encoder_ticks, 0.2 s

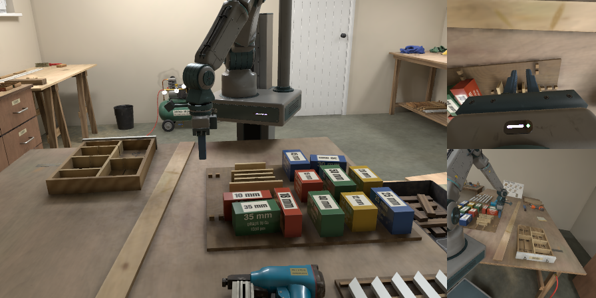R joints -35 48 -34 101 37 43 44, 577 92 108, 0 0 -100, -89 -45 0, 19. Torso joints 587. Base. Camera 1479 576 485, -86 -39 -34, -41 91 -3
1655,2597,1662,3192,2473,2538,2553,19,587,0,0,2048

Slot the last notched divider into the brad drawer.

1587,2617,1648,3162,2487,2559,2614,19,588,0,0,2048
